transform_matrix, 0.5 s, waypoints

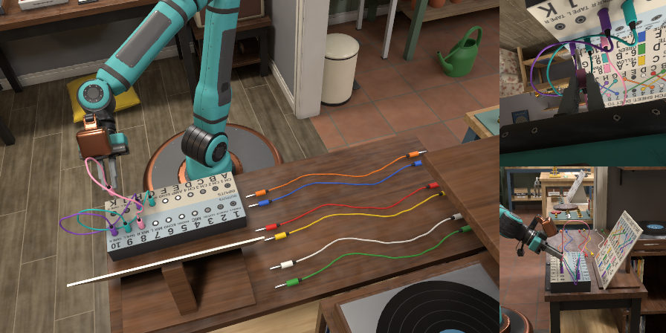R 510 -140 948, 81 21 -54, -24 97 1, 13. Camera 1148 280 1726, -67 -7 -74, -5 100 -6
matrix: -0.528 -0.244 0.814 0.510 -0.127 0.970 0.209 -0.140 -0.840 0.007 -0.543 0.948; gripper: 0.013

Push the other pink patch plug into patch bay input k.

matrix: -0.400 -0.312 0.862 0.516 -0.133 0.950 0.282 -0.160 -0.907 -0.002 -0.422 0.913; gripper: 0.000
